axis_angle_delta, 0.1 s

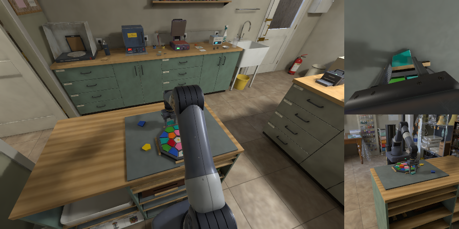R 640 -48 883, 0 0 -100, 13 -99 0, 58. Base. Camera 22 129 1532, 71 -22 -66, -29 -96 0

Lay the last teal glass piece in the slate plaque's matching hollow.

position: -0.1 0.0 1.7; gripper: 5.5
base: 0.0 0.0 0.0
